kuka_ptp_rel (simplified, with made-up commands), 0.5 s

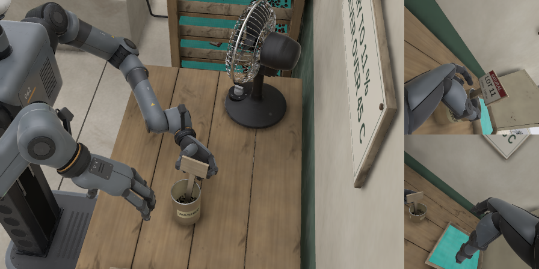R joints 21 93 26 116 94 -98 32, 466 -389 414, 0 0 -100, 100 0 0, 96, tips 17 -13 122, 29 106 124, 6 107 125, -18 107 121. L joints 33 32 -54 102 49 -7 103, 567 -131 132, -13 -98 12, -95 16 26, 21, tips 17 -19 108, 26 -70 109, 6 -44 68, -13 -42 60. Torso joints 634. Camera 700 -872 1242, -9 62 -78, 99 14 -1

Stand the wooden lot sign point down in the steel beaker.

R: PTP_REL {A1 -0.08, A2 -0.12, A3 0.12, A4 -0.03, A5 -0.07, A6 -0.07, A7 -0.08}
L: PTP_REL {A1 7.35, A2 17.90, A3 -6.23, A4 6.66, A5 10.13, A6 8.59, A7 3.67}
L: GRIP(39.4)
L: SET_thumb({thumb_x 0.2, thumb_y 7.9, thumb_z 8.6})
L: SET_index({index_x 1.2, index_y -7.4, index_z 8.4})
L: SET_middle({middle_x 0.0, middle_y -0.7, middle_z 3.4})
L: SET_ring({ring_x 0.2, ring_y 1.1, ring_z 5.1})
